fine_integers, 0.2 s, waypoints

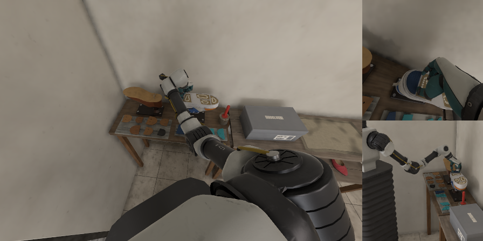R 607 -372 204, 0 -1 -100, 67 -74 1, 22, tips 11 21 123, 14 74 125, 7 43 72, -9 40 65, -21 39 59. Base. Head -30 52. Camera 57 -42 754, 54 -31 -79, -50 -87 0
60695,-37159,20436,29161,11302,-58,2208,1096,2122,12339,1422,7360,12490,671,4299,7234,-946,3991,6511,-2088,3888,5856,0,0,0,-5196,9017

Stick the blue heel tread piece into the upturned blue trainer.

60602,-37208,20388,29179,11383,32,2287,1547,2085,12444,1507,7297,12581,660,4322,7185,-955,4038,6469,-2061,3887,5853,-9,-10,-4,-5181,9013
